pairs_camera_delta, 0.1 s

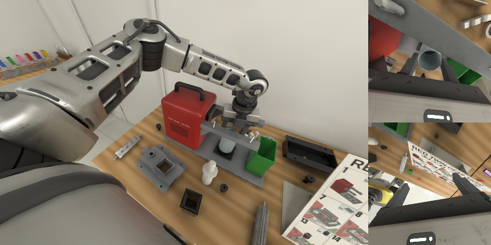R 432 70 148, 0 71 71, 99 -11 11, 110. L 188 41 484, 0 71 71, 96 19 -20, 58. Base. Head 31 45. Camera 513, 0 -71 -71

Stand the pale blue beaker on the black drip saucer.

L: position x=-1 y=+1 z=+3 rotation rx=+0.5 ry=+0.7 rz=+0.0 grip=-10 | base forward=+0 left=+0 turn_left=+0.0 | head pan=+0.1 tilt=-0.1
